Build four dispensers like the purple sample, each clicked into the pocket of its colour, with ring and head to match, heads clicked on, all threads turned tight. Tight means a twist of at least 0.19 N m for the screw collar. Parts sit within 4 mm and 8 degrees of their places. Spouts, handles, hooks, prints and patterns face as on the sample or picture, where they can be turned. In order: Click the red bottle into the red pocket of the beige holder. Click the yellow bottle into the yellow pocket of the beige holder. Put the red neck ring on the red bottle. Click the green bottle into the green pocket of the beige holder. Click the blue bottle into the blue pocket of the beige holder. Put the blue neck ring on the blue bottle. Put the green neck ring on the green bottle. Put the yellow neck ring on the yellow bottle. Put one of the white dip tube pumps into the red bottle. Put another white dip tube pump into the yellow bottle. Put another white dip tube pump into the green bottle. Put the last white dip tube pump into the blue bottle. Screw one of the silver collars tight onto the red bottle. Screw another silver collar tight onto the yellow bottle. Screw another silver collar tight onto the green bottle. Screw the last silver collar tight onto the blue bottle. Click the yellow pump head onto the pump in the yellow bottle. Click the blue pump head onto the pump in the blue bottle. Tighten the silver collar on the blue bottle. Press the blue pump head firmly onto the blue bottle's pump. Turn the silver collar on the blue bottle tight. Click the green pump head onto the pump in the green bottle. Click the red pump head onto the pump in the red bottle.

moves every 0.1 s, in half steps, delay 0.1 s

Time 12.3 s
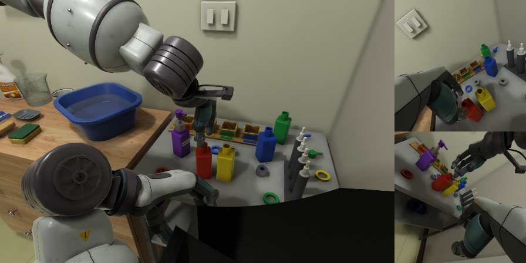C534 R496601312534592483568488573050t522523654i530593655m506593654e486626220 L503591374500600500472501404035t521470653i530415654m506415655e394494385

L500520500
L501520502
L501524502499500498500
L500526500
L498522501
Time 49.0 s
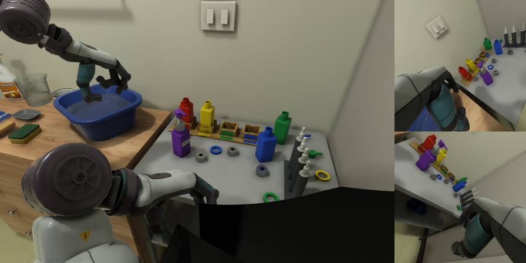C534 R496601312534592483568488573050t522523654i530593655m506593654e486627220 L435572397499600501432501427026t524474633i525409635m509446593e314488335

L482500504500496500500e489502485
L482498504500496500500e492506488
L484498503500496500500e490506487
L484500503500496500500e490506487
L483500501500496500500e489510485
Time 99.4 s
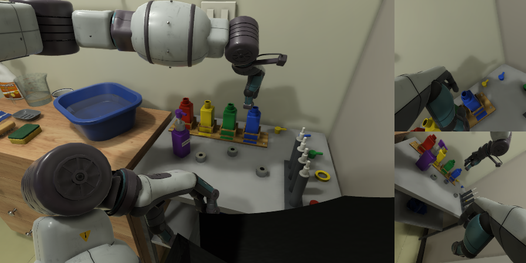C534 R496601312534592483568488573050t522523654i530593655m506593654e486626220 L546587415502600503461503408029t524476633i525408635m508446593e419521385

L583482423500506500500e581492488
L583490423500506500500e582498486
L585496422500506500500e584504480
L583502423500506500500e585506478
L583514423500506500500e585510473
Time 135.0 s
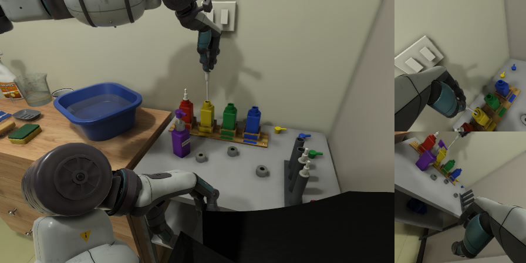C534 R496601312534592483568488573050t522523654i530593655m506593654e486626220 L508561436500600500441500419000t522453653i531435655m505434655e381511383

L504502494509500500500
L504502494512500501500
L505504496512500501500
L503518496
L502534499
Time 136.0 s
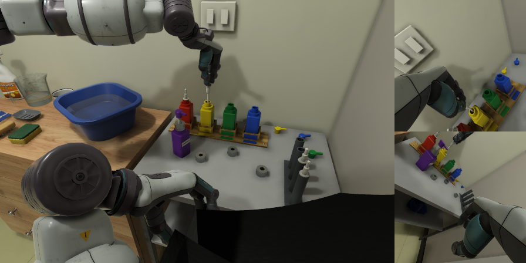C534 R496601312534592483568488573050t522523654i530593655m506593654e486626220 L509576435499600509441507420000t522453653i531435655m505434655e381517382

L500548500
L499542498
L500532500
L500522500
L500514500
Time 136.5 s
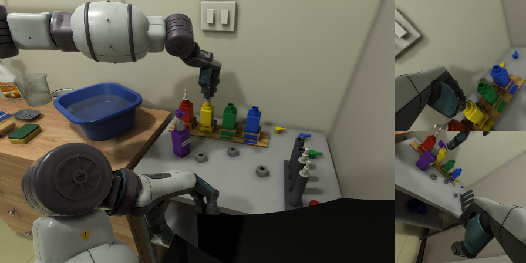C534 R496601312534592483568488573050t522523654i530593655m506593654e487626220 L509588436500600509441507420000t522453653i531435655m505434655e381524382

hold
hold
hold
L500502500
L500508500
L500512500
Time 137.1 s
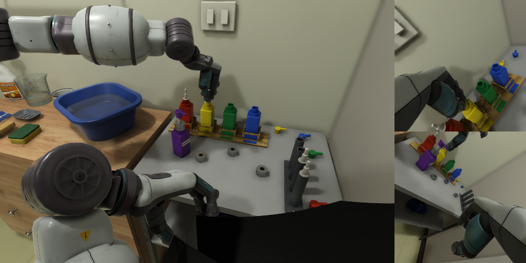C534 R496601312534592483568488573050t522523654i530593655m506593654e487626220 L509590435500600509441507420000t522453653i531435655m505434655e381524382

L500510500
L500500500
hold
hold
hold
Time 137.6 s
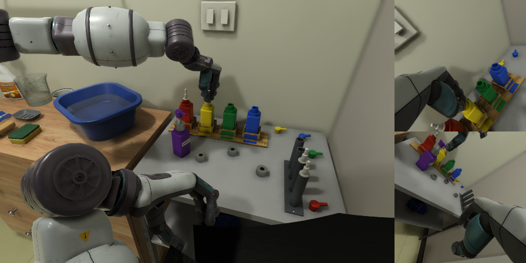C534 R496601312534592483568488573050t522523654i530593655m506593654e487626220 L509590435500600509441507420000t523453653i531435654m505434655e381525382

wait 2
Lt500494498i499504498m501503498
Lt499500499i499497499m501497498
Lt499508500i500488500m500489500
Lt499511501i500485501m500485501
Lt499511501i500486501m500488500
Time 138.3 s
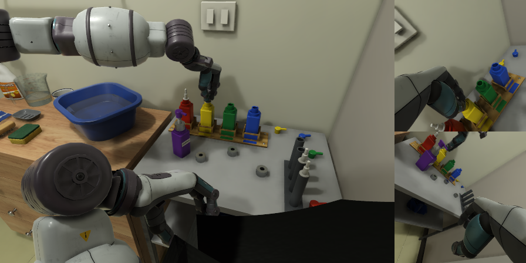C534 R496601312534592483568488573050t522523654i530593655m506593654e487626220 L509591435500600509441507420002t522454652i530432654m506430654e381525382

Li499490500m501492499
hold
Li500499500m500500499
Li500502500m500502500
Li500503500m500503500
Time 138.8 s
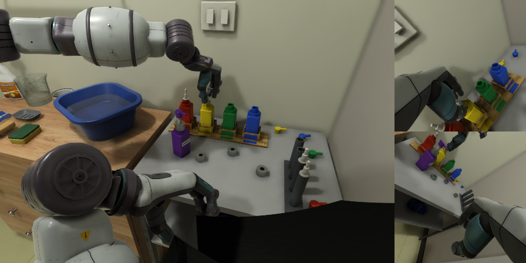C534 R496601312534592483568488573050t522523654i530593655m506593654e487626220 L509590436500600509441507420027t521465653i530417655m506417654e381525382

hold
hold
hold
hold
L500498500
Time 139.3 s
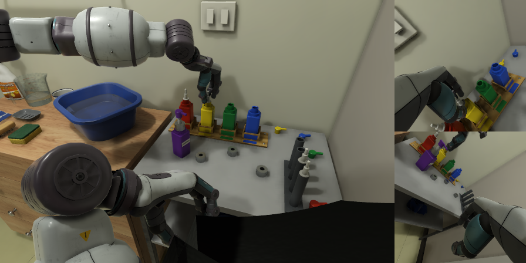C534 R496601312534592483568488573050t522523654i530593655m506593654e487626220 L509590436500600509441507420025t521465653i530419654m506420654e381525382

L500486500
L501468497
L506444490498502501500
L516432477498504501500
L535436452498508501500e517468508
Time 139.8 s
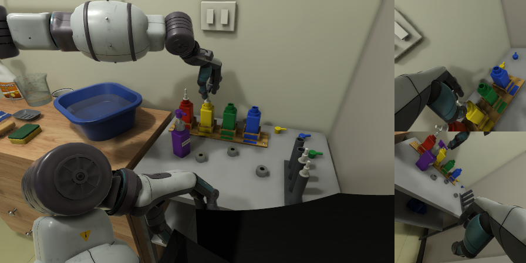C534 R496601312534592483568488573050t522523654i530593655m506593654e487626220 L509582434500600508440506420025t521465653i530419654m506420654e382521382

L552452429497510499500e531474510
L565472414496510500500e543486511
L568484410496510502500e549496510
L568496410496512502500e551502509
L567500408497512499500e554502507
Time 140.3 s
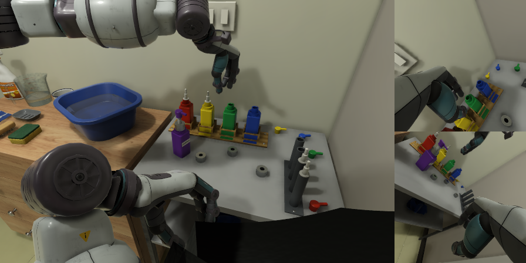C534 R496601312534592483568488573050t522523654i530593655m506593654e487626220 L524573415500600506434505425025t521465653i530419654m506420654e392518385

L567506408496512500500e556506507
L567506408496512500500e563508506
L568510410496512500500e563510503
L567514408496514500500e567510501
L566512411496514502500e571510500
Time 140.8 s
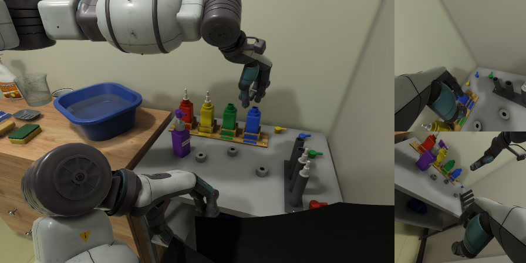C534 R496601312534592483568488573050t522523654i530593655m506593654e487626220 L540575393501600503427503432025t521465653i530419654m506420654e405519386

L565520409496512502500e576516497
L566518411497510499500e574516493
L566520411497510499500e575516491
L561524418498510501500e573518490
L552528429498508501500e566520489
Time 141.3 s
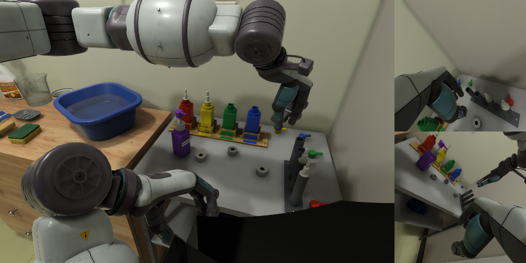C534 R496601312534592483568488573050t522523654i530593655m506593654e487626220 L559579368500600501419500441025t521465653i530419654m506420654e428523384

L538528449497506499500e546520489
L524526466
L510522484
L502512495
L501504502500500500500
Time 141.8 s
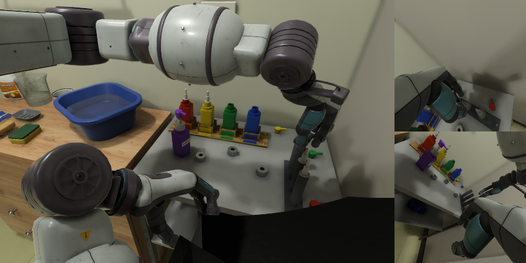C534 R496601312534592483568488573050t522523654i530593655m506593654e487626220 L566586357500600500417500444025t521465653i530419654m506420654e435527382

hold
hold
hold
L500508500
L499516498
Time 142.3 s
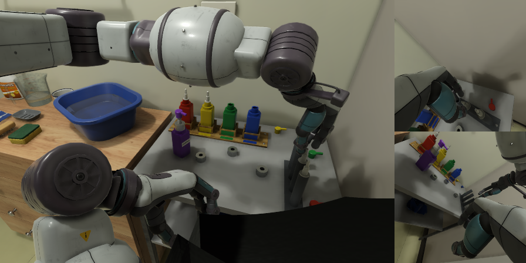C534 R496601312534592483568488573050t522523654i530593655m506593654e487626220 L566586358500600500417500444025t521465653i530419654m506420654e435528382

L501520497
L503520496500502500500
L502520499
L500522500
L501516502
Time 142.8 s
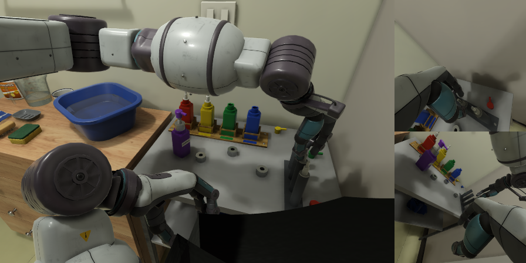C534 R496601312534592483568488573050t522523654i530593655m506593654e487626220 L566591357500600499417499444025t521465653i530419654m506420654e435531382

L500512500
hold
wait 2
Lt500499500i500501500m500501500
Lt500496500i500504500m500504500
hold
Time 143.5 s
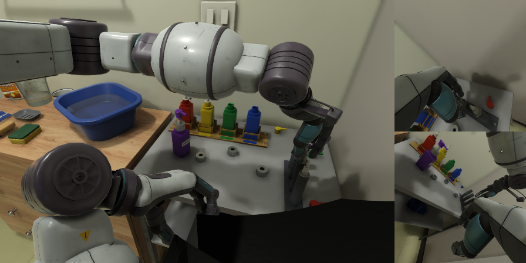C534 R496601312534592483568488573050t522523654i530593655m506593654e487626220 L566594357500600500417500444025t521465653i530419654m506420654e435532381

Lt500496500i500504500m500504500
Lt500496500i500504500m500504500
Lt500496500i500504500m500504500
Lt500496500i500505500m500504500
Lt500496500i500505500m500504500
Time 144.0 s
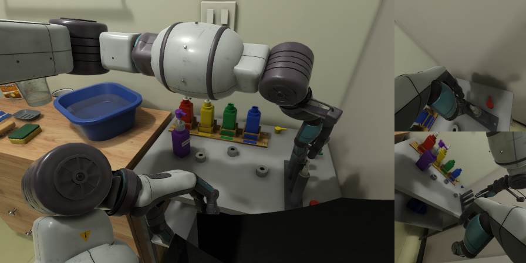C534 R496601312534592483568488573050t522523654i530593655m506593654e487626220 L566594357500600500417500444011t521458653i530426654m506427654e435532381

Lt500496500i500505500m500504500
Lt500496500i500505500m500505500
Lt500501500i501500500m500505500
Li500500499m500505500
Lt500496499i500504499m500499500
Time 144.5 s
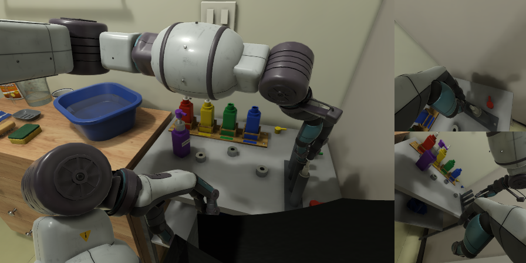C534 R496601312534592483568488573050t522523654i530593655m506593654e487626220 L566593357500600500417500444004t521455654i530430655m506432655e435532381

Lt500492498i499506498m500500499
hold
Li500506498m500502498
hold
Lt502494499m500502499
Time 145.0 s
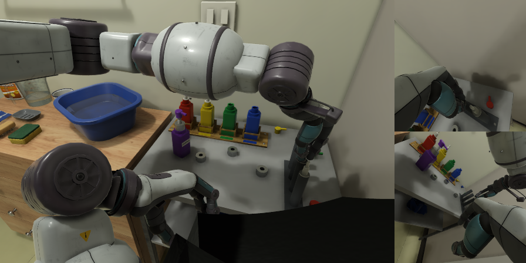C534 R496601312534592483568488573050t522523654i530593655m506593654e487626220 L566594357500600500417500444002t520454653i530432654m506433654e435532381

hold
L500498500t502493498
L500486500e501484502
L500470500i499506498
L500442500t502493498
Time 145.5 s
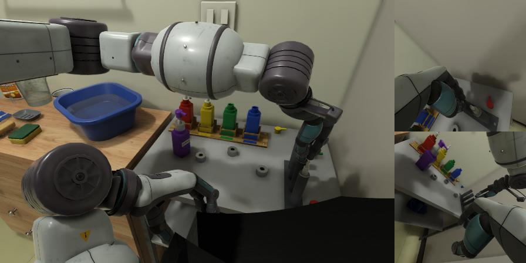C534 R496601312534592483568488573050t522523654i530593655m506593654e487626220 L566593357500600499417499444001t521454653i530432655m506433654e435531381

L500422500t502492498e502456508
L500400500i500507498e504442509
L498396501500498500500e503440507
L494402507500496500500e500446504
L488418521498494501500t502491497i499507497m500502499e491452504
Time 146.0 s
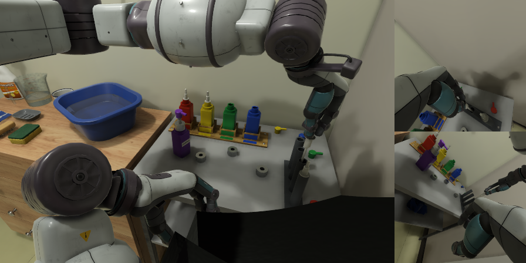C534 R496601312534592483568488573050t522523654i530593655m506593654e487626220 L566569357500600500417500444001t521454653i531432655m506433654e435517383

L475442550499492503500
L463462575500490500500
L452478591500488500500
L449486597500486500500e438492509
L450490599500486500500e443490507
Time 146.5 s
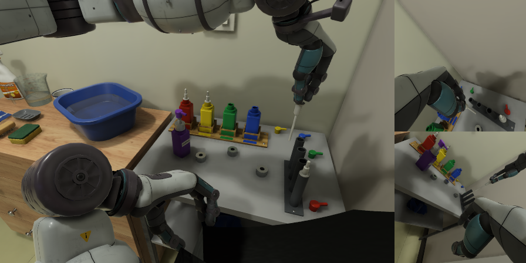C534 R496601312534592483568488573050t522523654i530593655m506593654e487626219 L559558371500600499422500438001t521453653i530432654m506433654e426512385

L451492596500486500500e443492505
L451494596500486500500e446496503
L450496599501486502500e450498502
L449500597501486502500e453500500
L449500597502486499500e455500499
